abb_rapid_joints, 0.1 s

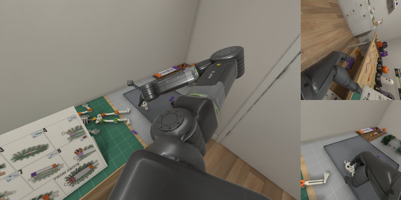R joints 62 115 -89 136 33 -67 139, 255 -542 83, 38 2 -93, 4 -100 0, 24, tips 15 19 124, 15 75 126, 6 43 74, -10 40 66, -22 39 60. L joints -19 33 38 110 21 -44 137, 403 608 103, 100 0 -6, 3 -82 57, 96, tips 15 12 123, 21 -106 124, 4 -106 125, -13 -107 122, -28 -104 102. Torso joints 318. Base. Head -69 41. Camera 29 -79 555, 25 -70 -66, -93 -36 2
T_ROB_R: MoveAbsJ [62.0,115.5,-89.1,135.8,32.9,-66.6,138.8], vmax, fine, tool0;
T_ROB_R: g_MoveTo 24.4;
T_ROB_R: Set_thumb [15.2,19.5,124.3];
T_ROB_R: Set_index [14.9,74.6,125.7];
T_ROB_R: Set_middle [6.0,43.2,73.9];
T_ROB_R: Set_ring [-10.0,40.1,65.9];
T_ROB_R: Set_little [-21.5,38.6,59.8];
T_ROB_L: MoveAbsJ [-18.6,32.9,37.8,110.4,20.6,-43.7,137.2], vmax, fine, tool0;
T_ROB_L: g_MoveTo 96.0;
T_ROB_L: Set_thumb [15.1,12.0,123.1];
T_ROB_L: Set_index [21.1,-105.7,124.2];
T_ROB_L: Set_middle [4.0,-106.2,125.3];
T_ROB_L: Set_ring [-12.5,-106.9,121.5];
T_ROB_L: Set_little [-28.1,-104.4,102.2];
Set_torso [318.4];
Set_base [0.0,0.0,0.0];
Set_head [-69.2,41.1];

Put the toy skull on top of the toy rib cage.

T_ROB_R: MoveAbsJ [63.6,113.8,-90.9,136.6,34.4,-76.0,147.0], vmax, fine, tool0;
T_ROB_R: g_MoveTo 24.6;
T_ROB_R: Set_thumb [14.5,18.9,124.3];
T_ROB_R: Set_index [15.0,74.9,125.0];
T_ROB_R: Set_middle [5.7,43.4,73.9];
T_ROB_R: Set_ring [-10.0,40.0,65.7];
T_ROB_R: Set_little [-21.3,38.6,59.7];
T_ROB_L: MoveAbsJ [-18.6,32.9,37.9,110.5,20.6,-43.7,137.2], vmax, fine, tool0;
